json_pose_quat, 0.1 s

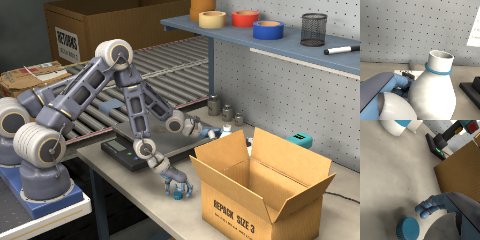R 620 -243 21, 0 0 -100, 73 -69 0, 56, tips 13 5 105, 20 73 105, 5 74 105, -8 34 55. L 885 -202 105, 14 -83 -55, -99 -17 0, 81, tips 13 10 103, 18 -89 104, 3 -89 105, -11 -90 102. Camera -157 -1332 903, 54 74 -41, 80 -60 -4
{"right": {"position": [0.620, -0.243, 0.021], "rotation": [0.000, 0.918, 0.396, 0.000], "gripper": 0.056, "thumb": [0.013, 0.005, 0.105], "index": [0.020, 0.073, 0.105], "middle": [0.005, 0.074, 0.105], "ring": [-0.008, 0.034, 0.055]}, "left": {"position": [0.885, -0.202, 0.105], "rotation": [0.306, 0.673, -0.566, 0.365], "gripper": 0.081, "thumb": [0.013, 0.010, 0.103], "index": [0.018, -0.089, 0.104], "middle": [0.003, -0.089, 0.105], "ring": [-0.011, -0.090, 0.102]}}

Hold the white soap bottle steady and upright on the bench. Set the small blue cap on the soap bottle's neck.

{"right": {"position": [0.620, -0.243, 0.015], "gripper": 0.057, "index": [0.020, 0.074, 0.105], "middle": [0.006, 0.074, 0.105], "ring": [-0.009, 0.034, 0.056]}, "left": {"position": [0.886, -0.209, 0.102], "rotation": [0.306, 0.673, -0.565, 0.366]}}
